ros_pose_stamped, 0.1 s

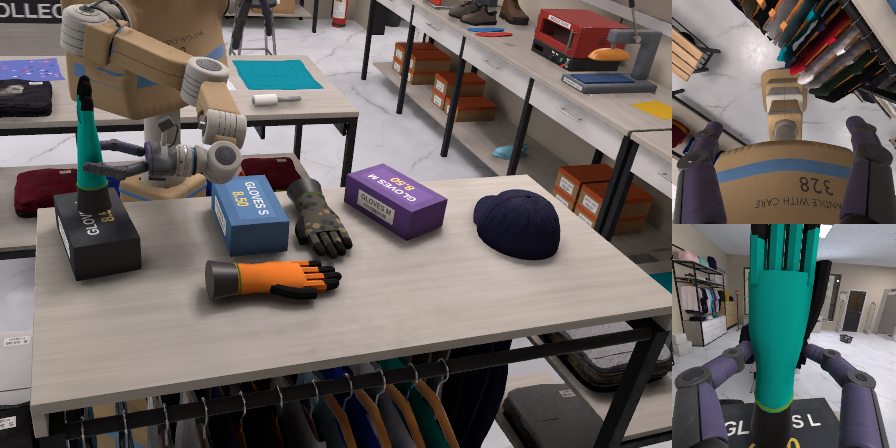R 312 -587 187, -70 -70 11, -70 71 3, 52, tips 0 -40 146, 0 29 146. L 284 -6 277, 0 0 -100, 0 -100 0, 126, tips 0 75 146, 0 -74 147. Camera 1145 -1428 747, -33 80 -50, 89 44 10
right_pose: {position: {x: 0.3123, y: -0.5866, z: 0.1870}, orientation: {x: 0.265, y: -0.613, z: 0.274, w: 0.692}}
right_gripper: {position: 0.0516}
right_thumb: {thumb_x: 0.0000, thumb_y: -0.0396, thumb_z: 0.1455}
right_index: {index_x: 0.0000, index_y: 0.0286, index_z: 0.1456}
left_pose: {position: {x: 0.2844, y: -0.0064, z: 0.2775}, orientation: {x: -1.000, y: 0.000, z: 0.001, w: 0.001}}
left_gripper: {position: 0.1261}
left_thumb: {thumb_x: 0.0000, thumb_y: 0.0746, thumb_z: 0.1460}
left_index: {index_x: 0.0000, index_y: -0.0741, index_z: 0.1465}

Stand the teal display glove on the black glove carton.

right_pose: {position: {x: 0.3140, y: -0.5866, z: 0.1809}, orientation: {x: 0.267, y: -0.616, z: 0.273, w: 0.689}}
right_gripper: {position: 0.0368}
right_thumb: {thumb_x: 0.0000, thumb_y: -0.0187, thumb_z: 0.1413}
right_index: {index_x: 0.0000, index_y: 0.0012, index_z: 0.1360}
left_pose: {position: {x: 0.2843, y: -0.0064, z: 0.2775}, orientation: {x: -1.000, y: 0.000, z: 0.000, w: 0.001}}
